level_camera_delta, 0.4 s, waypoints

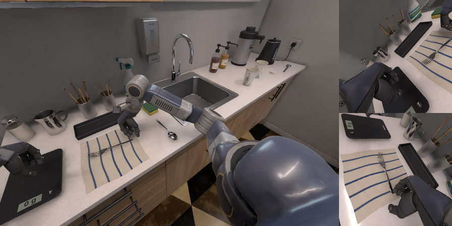R -164 451 368, 25 94 -22, -89 31 33, 32, tips 15 23 125, 21 70 125, 4 70 125, -13 71 121, -27 73 109. L -437 403 192, 0 100 0, 32 0 -95, 22, tips 15 -28 125, 21 -65 125, 4 -65 125, -12 -66 122, -28 -68 109. Base. Camera 512, 0 66 75, 100 0 0

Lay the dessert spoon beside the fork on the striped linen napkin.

R574507526504445518499t500500499i500500500m500500501r500500500l500500500 L500500500500500500499t500500500i500500500m500500500r500500500l500500500 B500500500
